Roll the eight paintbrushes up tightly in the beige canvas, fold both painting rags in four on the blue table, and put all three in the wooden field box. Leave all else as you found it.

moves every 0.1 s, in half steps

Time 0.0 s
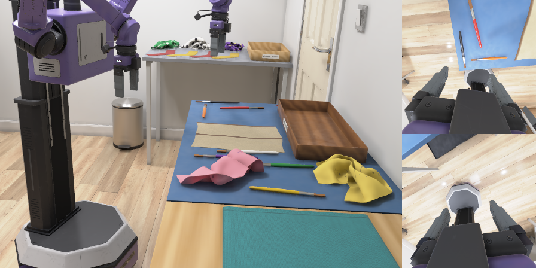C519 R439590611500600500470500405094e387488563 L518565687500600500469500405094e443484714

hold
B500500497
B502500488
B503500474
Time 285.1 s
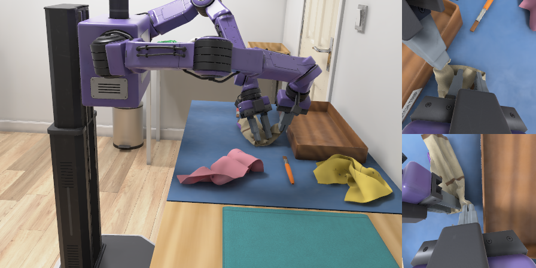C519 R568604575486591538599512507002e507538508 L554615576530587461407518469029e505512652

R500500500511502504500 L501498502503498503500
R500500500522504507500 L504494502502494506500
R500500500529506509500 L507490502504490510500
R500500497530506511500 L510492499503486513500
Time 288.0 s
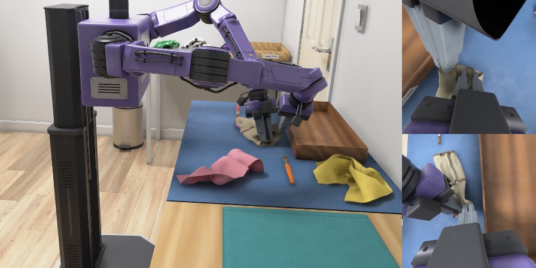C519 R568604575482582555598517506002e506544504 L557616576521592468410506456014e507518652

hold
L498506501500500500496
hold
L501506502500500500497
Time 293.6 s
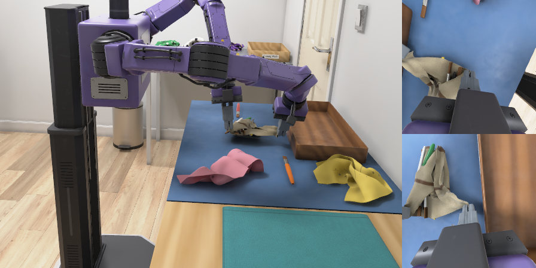C519 R567609575493589545600507503002e505540502 L525608578511596473401510493003e500504656

R497526500479506479500 L475530498503510513500
R498526501479506479500 L476532497503510513500
R500524500479506479500 L479532500503510513500
R502520499481504482500 L483526499503508513500
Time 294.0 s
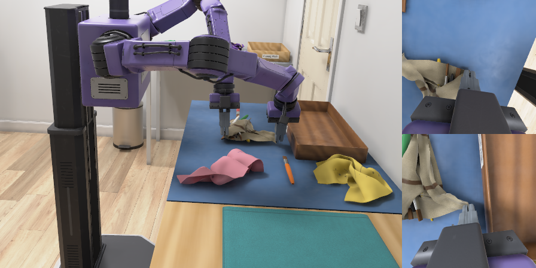C519 R566614576504594533600495501002e505537503 L522613577504597475400504499003e503508655

R503514497487504485500 L487520501
R504508499491504489500
hold
hold
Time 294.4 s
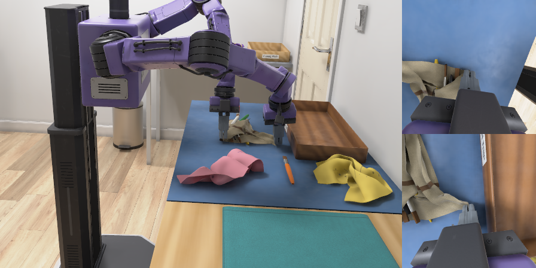C519 R566616575510596527599489500002e505535504 L521615577500597475400501501003e504511655

hold
hold
hold
hold
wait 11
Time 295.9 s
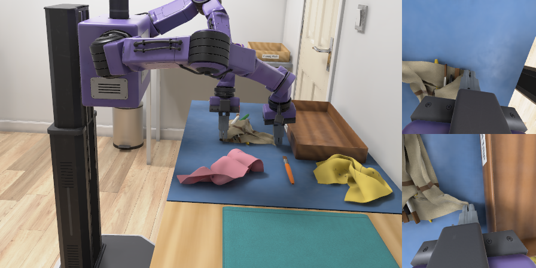C519 R566616575510596527599489500002e505534504 L521615577500597475400501501003e504511655

hold
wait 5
L499502498500500503510
L504502499500500503519
hold
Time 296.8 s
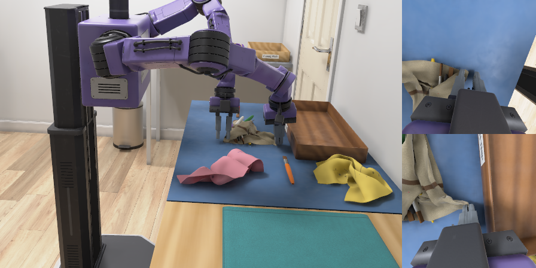C519 R566616575511596527599488499002e505534504 L521616577500597475400500501022e505512655

hold
R500500500 L503500500
L501498502
L498486501
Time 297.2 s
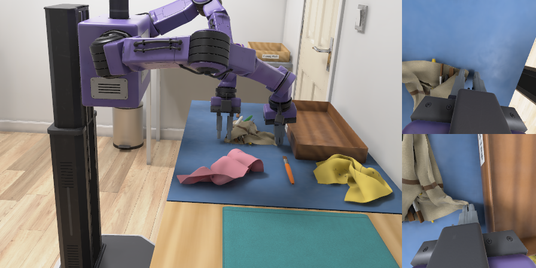C519 R566616575511596527599488499002e505534504 L522616577499597475400499501022e505512656

L500472506501500502503
L500448518e489478533
L505430536503500500500e483470554
L512424559
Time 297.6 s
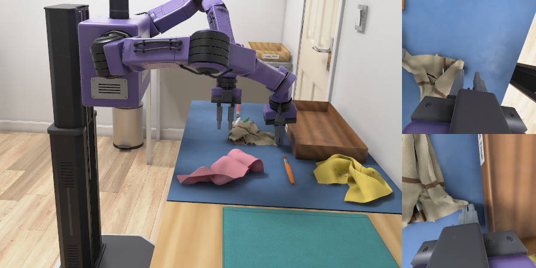C519 R566616575511596527599488499002e505534504 L522607581499597476400499501025e503509660

L516428576503500500504
L521438588
L525446595
L529456600
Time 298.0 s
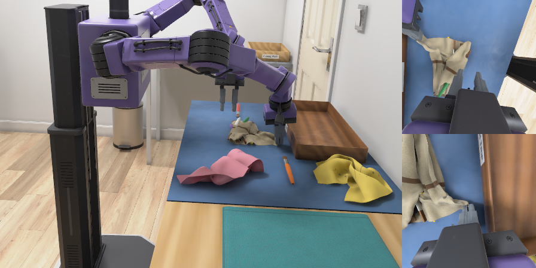C519 R566616575511596527599488499002e505534504 L525597593499597477400499501029e498504675

L528464603503500500503
L528470605e466506588
L527474607e466512586
L527480607e465516581
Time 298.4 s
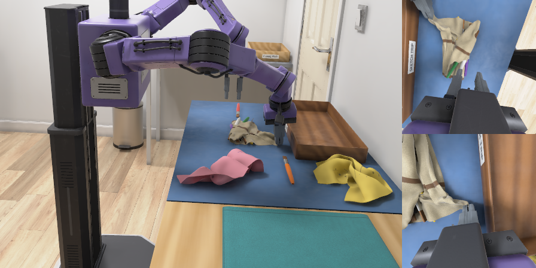C519 R566616575511596527599488499002e505534504 L530591613499597477400500501032e492504690

L524486601503500500503e464516571
L518492582
L510496560
L503500534
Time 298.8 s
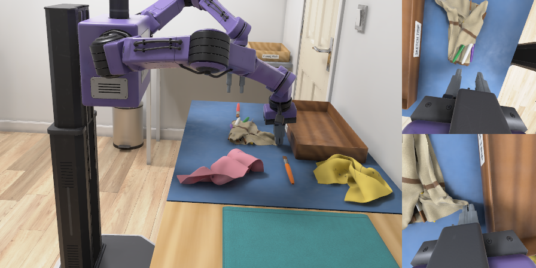C519 R566616575511596527599488499002e505534504 L533589626499598478400499501035e486507701

L502500514503502500500
L501500504
hold
hold
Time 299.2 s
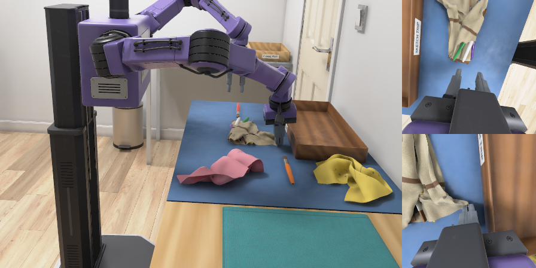C519 R566616575511596527599488499002e505534504 L533589627499598479400499502035e486507702

hold
hold
hold
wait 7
L505502496503504500500
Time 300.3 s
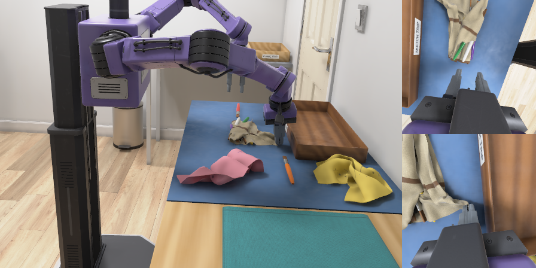C519 R566616575511596527599488499002e505534504 L533589627499598479400499502035e486507702

L510508494506510498494
L519516489510520496500
L525526483514528495497
L530536479517534496500
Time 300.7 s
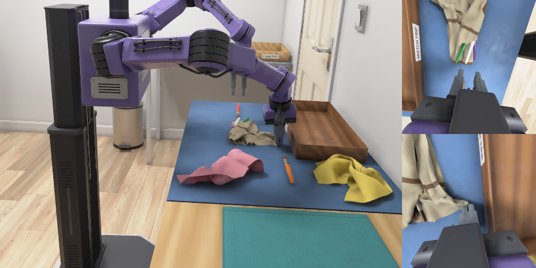C519 R566616575511596527599488499002e505534504 L536592626499599486401500513026e490507697

L530544477517536496496
L528550478517534496500
L527556479517534496500
L525564480514528495500e542532450
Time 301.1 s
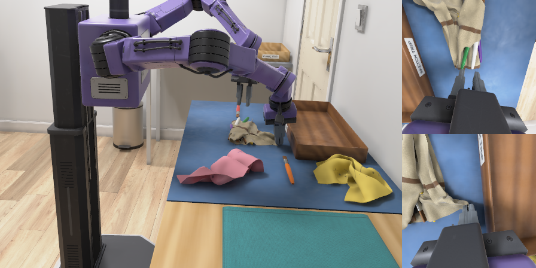C519 R566616575511596527599488499002e505534504 L541600622498600495405500531022e498510687

L521572482510520496500e538540459
L515570487505512496500
L509558492
L503536497
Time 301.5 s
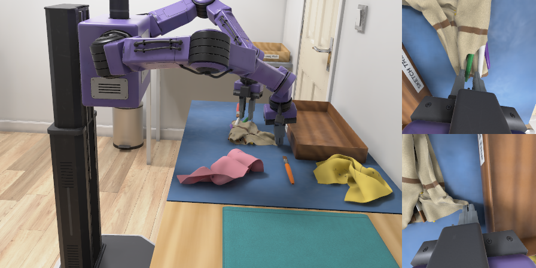C519 R566616575511596527599488499002e505534504 L544611620500600500408500540022e503516681

L502516499
hold
hold
hold
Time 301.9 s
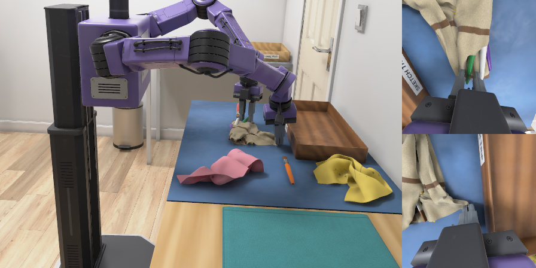C519 R566616575511596527599488499002e505534504 L544613620500600500408500540022e504517681

hold
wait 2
L500500500500500500495
L500502500
L500502500500500500495
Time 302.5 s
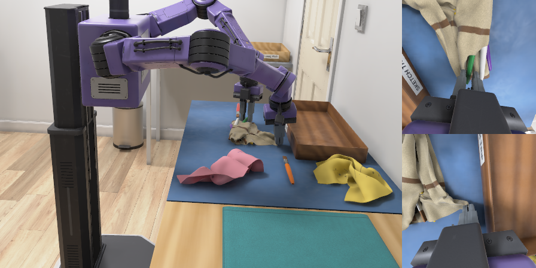C519 R566616575511596527599488499002e505534504 L544613620500600499408500540017e504517681

hold
L498500501500500500497
hold
L500500500500500500497
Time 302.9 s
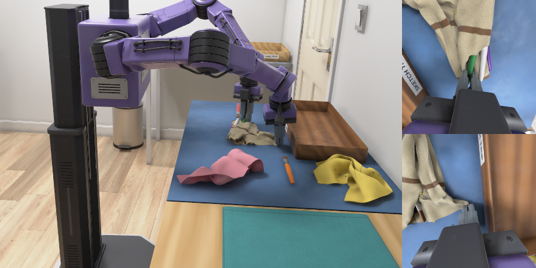C519 R566616575511596527599488499002e505534504 L544614620500600500408500540010e504517681

L500500500
hold
hold
hold
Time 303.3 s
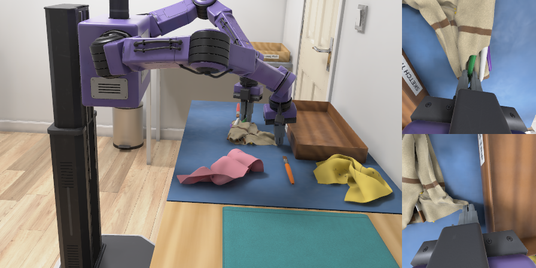C519 R566616575511596527599488499002e505534504 L544614620500600500408500540010e504517681

hold
hold
hold
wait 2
L501500504
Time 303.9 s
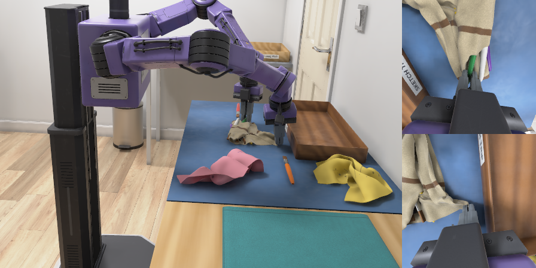C519 R566616575511596527599488499002e505534504 L544614620500600499408500540010e504517681

L504500510
L508500522
L512500532
L516500542
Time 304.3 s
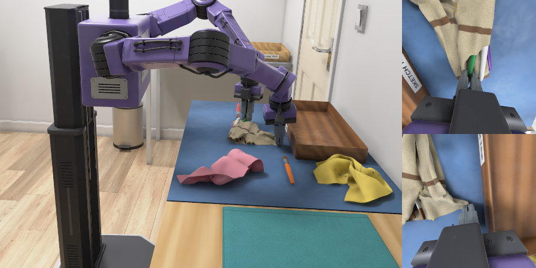C519 R566616575511596527599488499002e505534504 L545614622500600499408500540010e503517683

L518500548
L518498551
L519498552e489508533
L519500552e489510533
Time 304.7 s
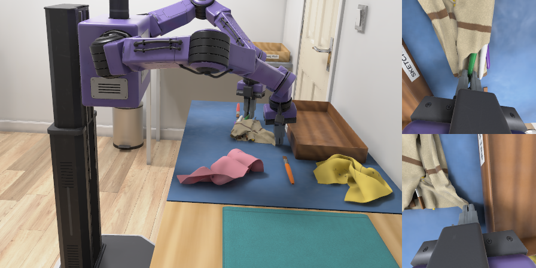C519 R566616575511596527599488499002e505534504 L548613631500600499408500540010e501518688

L519500552e491512532
L519500552e490508528
L519500552e490510528
L519500552e488508526
